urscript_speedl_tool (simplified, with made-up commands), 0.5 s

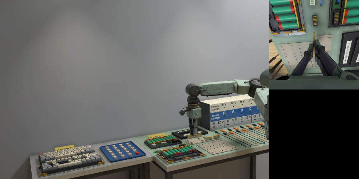R 305 577 1718, 1 100 0, -27 0 96, 3. Camera 1453, -1 18 98, 100 6 0

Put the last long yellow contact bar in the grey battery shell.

speedl(in_tool([0.200, -0.188, -0.001, 0.00, 0.00, -0.13]), a=5)
rq_move(255)
